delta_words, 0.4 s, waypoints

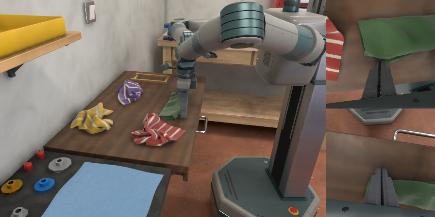R 115 509 1174, 0 100 0, -21 0 -98, 2. L 88 509 968, 0 100 1, 21 -1 98, 3. Base. Camera 1333, 0 45 89, 100 -1 0

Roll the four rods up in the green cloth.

R right 13 up 11 near 1 tipaway 0 close 2 L right 5 up 12 near 2 tipaway 0 open 3
